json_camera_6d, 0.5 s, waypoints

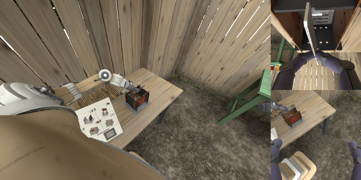R 341 37 184, -9 2 100, 100 2 9, 126, tips 0 -74 146, 0 74 147. L 13 -5 738, 55 23 81, -63 -52 57, 0, tips 0 6 145, 0 -7 146. Base. Head 36 46. Camera 713, 0 -69 -72
{"right": {"position": [0.341, 0.037, 0.184], "rotation": [0.015, -1.000, 0.023, 0.996, 0.017, 0.089], "gripper": 0.126, "thumb": [0.000, -0.074, 0.146], "index": [0.000, 0.074, 0.147]}, "left": {"position": [0.013, -0.005, 0.738], "rotation": [-0.554, 0.820, 0.142, -0.629, -0.525, 0.574], "gripper": 0.000, "thumb": [0.000, 0.006, 0.145], "index": [0.000, -0.007, 0.146]}, "base": [0.000, 0.000, 0.000], "head": [0.627, 0.802]}

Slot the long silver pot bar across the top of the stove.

{"right": {"position": [0.341, 0.037, 0.184], "rotation": [0.015, -1.000, 0.022, 0.996, 0.017, 0.089], "gripper": 0.126, "thumb": [0.000, -0.074, 0.146], "index": [0.000, 0.074, 0.147]}, "left": {"position": [0.013, 0.004, 0.749], "rotation": [-0.554, 0.821, 0.141, -0.622, -0.521, 0.585], "gripper": 0.000, "thumb": [0.000, -0.017, 0.131], "index": [0.000, 0.028, 0.122]}, "base": [0.000, 0.000, 0.000], "head": [0.626, 0.802]}
